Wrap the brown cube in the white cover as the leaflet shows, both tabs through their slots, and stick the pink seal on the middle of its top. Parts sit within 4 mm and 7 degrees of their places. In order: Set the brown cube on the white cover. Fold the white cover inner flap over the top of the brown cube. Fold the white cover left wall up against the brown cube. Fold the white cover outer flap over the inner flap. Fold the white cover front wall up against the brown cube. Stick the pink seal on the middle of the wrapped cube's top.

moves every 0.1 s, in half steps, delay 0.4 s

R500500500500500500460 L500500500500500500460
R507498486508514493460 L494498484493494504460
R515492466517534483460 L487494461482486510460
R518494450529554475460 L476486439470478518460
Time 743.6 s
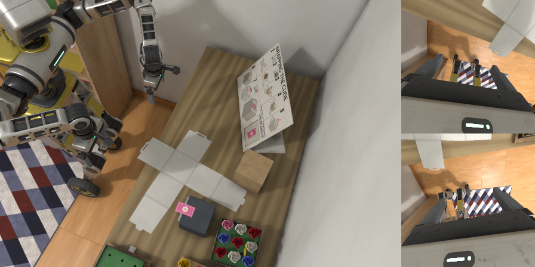C561 R415748370500600500473500404110e348687345 L460769448500600500473500404110e442707518

R517498446540572473460 L468476422458470525460
R516506454553578476469 L465462416454464529470
R517514467560576481500 L465450416453460535500
R518522484568572487500 L468438419453460540500e503520513
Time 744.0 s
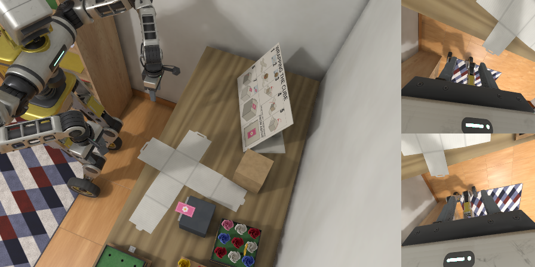C561 R417747366509599508457511411043e344690342 L458768442495599491480490403037e442708517

R523526499574566494500 L475426424453460543500
R527526513579558500500 L484416432454460547500
R529524522583552505500 L492406438455460552500
R530520529587548510500 L501400449456460556500
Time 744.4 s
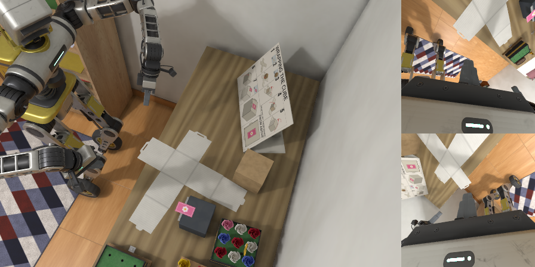C561 R421749357538586534422549461000e330710334 L450759424480587455513457411000e444713519

R531516534588542514500 L509396458457462558500
R534512540591536517500 L521392472459464559500e500518513
R535508541593530520500 L528390481458468562500e501516510
R537502547595524524500 L538392492458470565500
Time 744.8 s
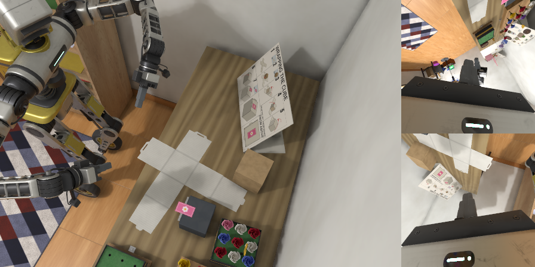C561 R427755360558557559419550530000e324733333 L447739409472556422557444440000e444718521

R542498556594516527500 L548396504461470568500
R547488568594506530500 L557402514460474571500
R549476576594498530500 L565408523459476572500
R553466586592490534500 L575418536459476575500
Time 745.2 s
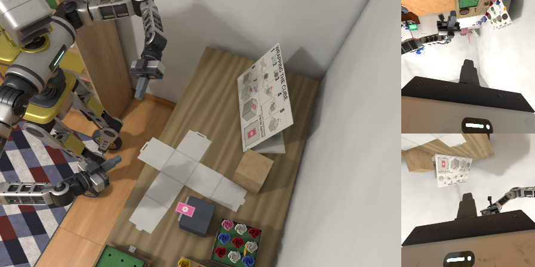C561 R434757369569520569429500571000e324745335 L451715404479516404590466474000e445722524

R551456596589480537500 L580426545459478578500
R549444606585472541500 L588442551455480580500
R545438614580466545500 L593460557455480583500
R539434619574460550500 L597480564455482586500
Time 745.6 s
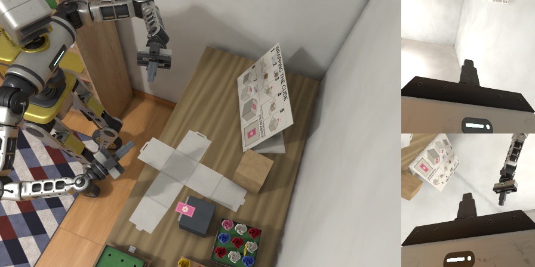C561 R445754384571485569439438549000e332763340 L465694407500480402599516497000e444727526

R530434624567456553500 L594496570452484586500
R522442624557456557500 L592520571454484587500
R515454622546456563500 L588540569455484586500
R510470613536458569500 L577560566455484586500
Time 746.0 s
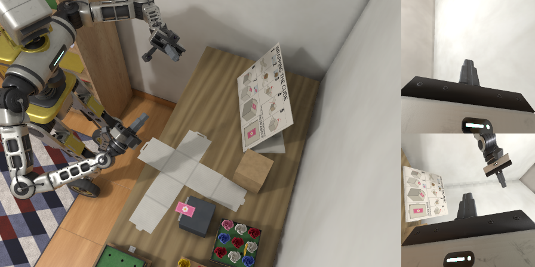C561 R456742408564463567463408486000e351774347 L485682419534460415571571495000e444731529

R506488603526464573500 L566580562455484589500
R509512582517476578500 L552596558458482589500
R515534558509488584500 L536610554460480589500
R522556523504502588500 L518622548460480589500
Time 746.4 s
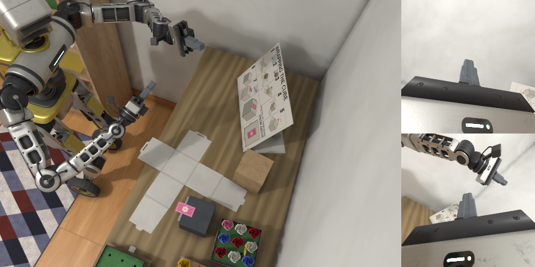C561 R461731435559463572517419444000e371771352 L505688435568468434515594470000e443738530

R531574490501516591500e522422489 L500632543463478589500
R533582453500530592500e509438489 L482634534471478586500
R530584421500542589500e500446487 L464628528475478582500
R521580395502552585500e490452482 L449620523481478577500
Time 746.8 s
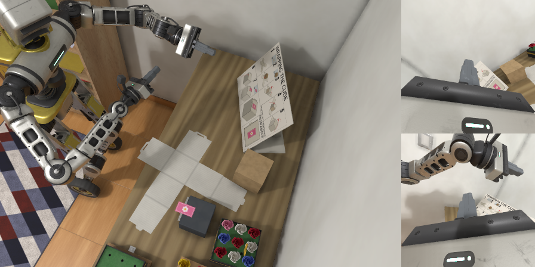C561 R464735451562491578566454441000e386754352 L515711447586505450461570440000e442745531

R509572379505558583500 L439612518486480573500e493520501
R496560369509562579500 L431602514492482567500e491520502
R482550362511564575500 L424594513495484562500
R473536379512558563500 L431576509499488551500
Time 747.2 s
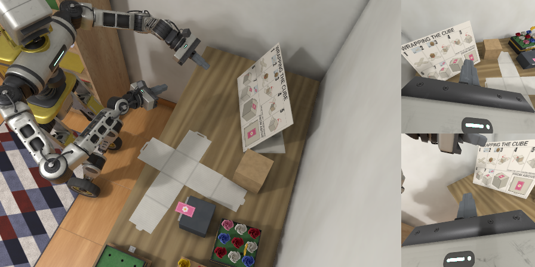C561 R471753439571537560563503423000e388740349 L509739455577548458443521421000e440753530

R472522408512546548500 L447552506503492537500
R482510445508528528500 L467530502503496521500
R495504478502510511500 L487512500
hold
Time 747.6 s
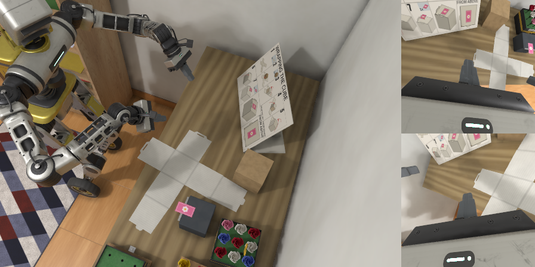C561 R468766410560573532510533406000e383733344 L494761458550578462452489413000e437759531

R501500502 L501500502500500500500
hold
B504500499
B514500495
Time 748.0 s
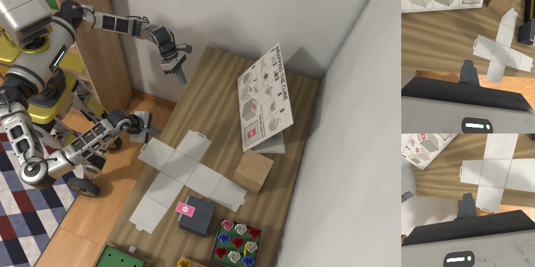C561 R465768400551582527487538408000e380732342 L488767458540584465456484412000e436761530

B527500490
B540499486
B550499483
B556499480
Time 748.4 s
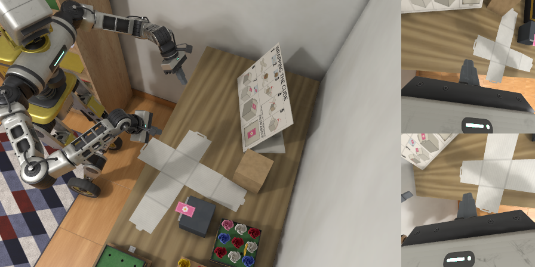C561 R466768399551582526487537408000e380732342 L489767458540584465456484412000e437761530

L502502499 B560499478
B561499478
B558499480
B551499482
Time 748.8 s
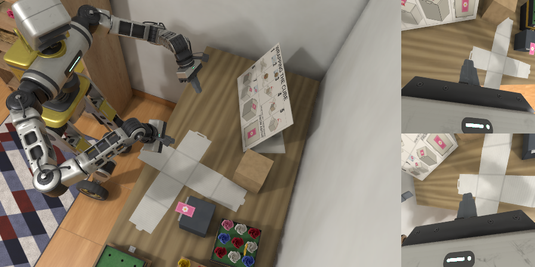C561 R481768388553582524483537409000e391732336 L506767446539584463452484414000e455761521

B542499485
L498498501500500500500 B531500488
L498498501 B519500493
hold
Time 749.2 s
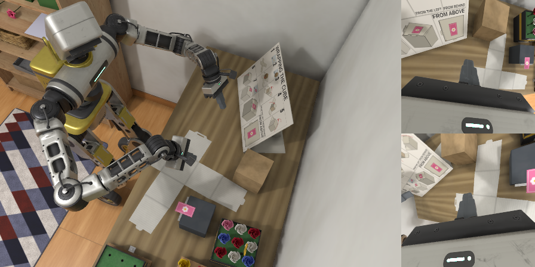C561 R501768372554582521477537410000e408732325 L530767427536585460446484417000e484761506

hold
R540510495 L529512478 B500500500
R583526487500502500500 L565526453
R603534483501502502500 L580532440
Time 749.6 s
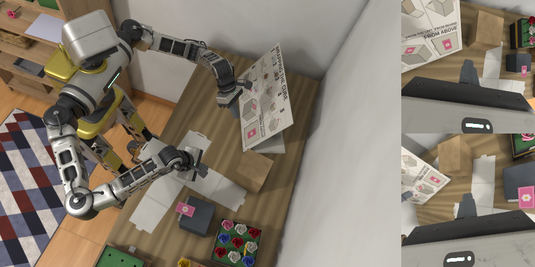C561 R510768363554582519475537411000e417732319 L541767418534585459444484419000e500761496

R599526484501502502500 L574526442500500500500
R595522485500504500500 L571522445
R596526483 L572528446
R589532484500502500500 L566534448
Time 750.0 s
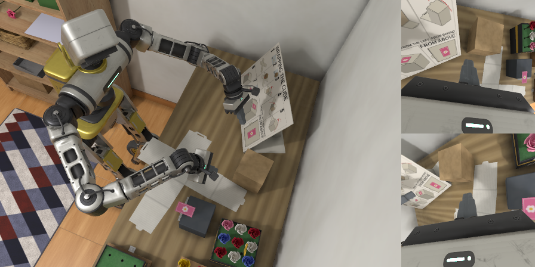C561 R521772361554582519474538411000e423733322 L550771411534585460444484419000e501760491

R578536486500502500500 L558534453
R549526492 L538524470
R520512496 L516510489
R504500499
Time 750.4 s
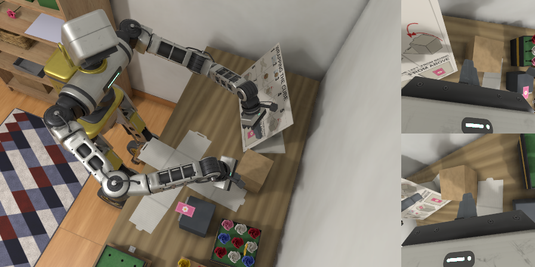C561 R542778358554582518472538412000e440736334 L565777399534585460444484419000e502754475

hold
hold
hold
R501524502499500496500 L499522498494500490500
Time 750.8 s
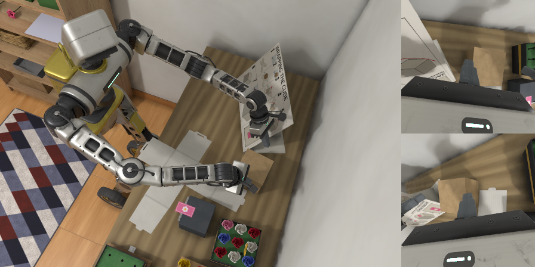C561 R551782356554582518471538412000e449738346 L572781394534585460444484419000e501748464

R502550506498500494500e490520495 L495544497486502478500
R501562507496500495500 L495556497483502477500
R502558509496500495500 L493556495487500482500
R502558506 L495562494492500488500
R502556506 L496564493496500493500
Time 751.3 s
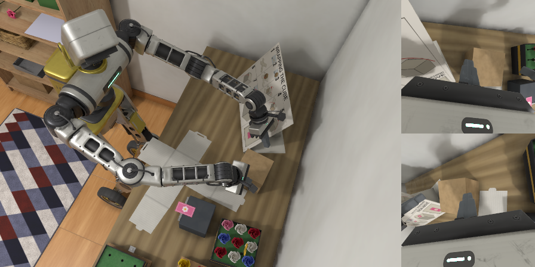C561 R551784357555582518472538412000e449739346 L572783394537583458443484419000e501751466

R505534512 L496540493497500497500
R507510515 L493512492
R509498513 L493500492
R508498512 L494502490
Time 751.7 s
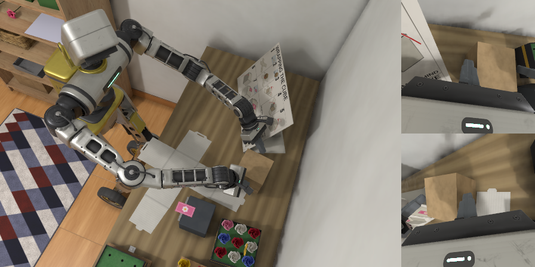C561 R552797358557580516473537411000e449745347 L571796393548573450441485421000e497764474

R504500507 L495500491
R503500510502498499500 L494500490
R503494510 L494494490
R503486510 L494486490
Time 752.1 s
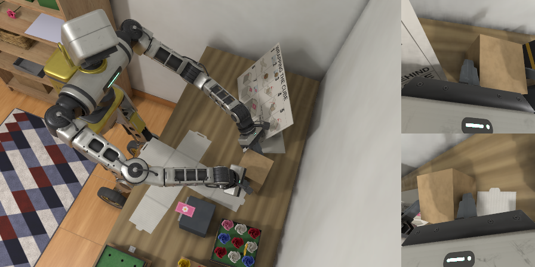C561 R553802361557580516473537411000e450747351 L569801391549571450440485421000e495767473

R503466510 L495468491
R503454510 L495454491
R502466509 L495464491
hold
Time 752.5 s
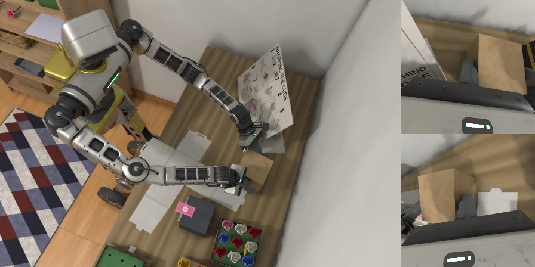C561 R553801361557580516473537411000e450747351 L569801391549572451441486421000e495767472

R503498510 L495496491
hold
hold
hold
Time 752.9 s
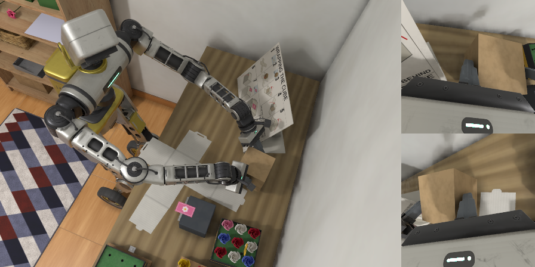C561 R554794361557580515473536411000e450744350 L569794390549572451441486420000e496765472

R470492515 L462492496e498512523
R439486521 L429486497
R420486524e441488422 L411486500
R411488526 L403488501
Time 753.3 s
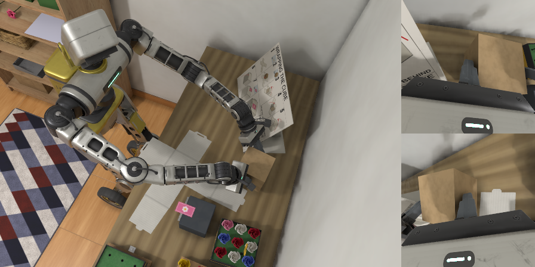C561 R554794361557581516473536411000e450744350 L569794390549572451441486420000e496765472

R404490527503500500500 L398492503497504500500
R401492526 L393494502497506500500
R401498526 L393496502
R401500526504498499500 L393498502498506501500
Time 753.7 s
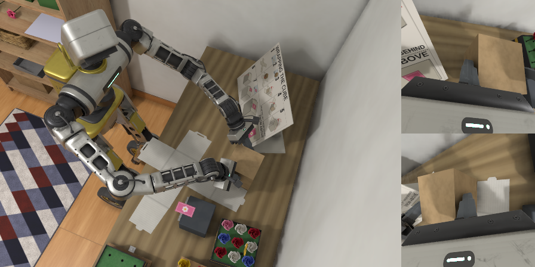C561 R540792363558580515473536411000e441743337 L555791392550572451441486420000e495769479

R401500526504500499500e435496464 L393502502e480524520
R401502526 L393504502497506503500
R401506526 L395508503
R403514525 L395514503
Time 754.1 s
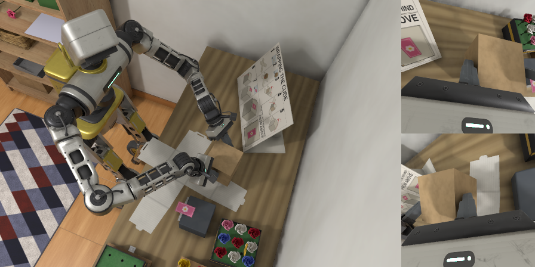C561 R518791366558580514471536411000e426742324 L534790395550571451440486421000e491777487

R405518524503498500500 L393518502
R403520525 L393520504
R423518524 L412520502
R462518517 L452520496
